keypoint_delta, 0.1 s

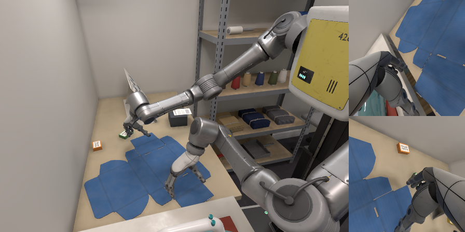R -190 594 806, 33 93 14, -86 23 46, 104, tips 9 -10 133, 25 112 135, 6 113 135, -11 113 131. L 45 595 491, 27 95 -15, 94 -23 24, 104, tips 9 10 133, 25 -112 135, 6 -113 135, -11 -113 131. Base. Camera 700, 0 51 86, 100 0 0

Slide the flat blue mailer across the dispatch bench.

R499538498499501501499499501t500500500i500500500m500500500r500500500 L498537498499502498498501501t500500500i500500500m500500500 B500500500
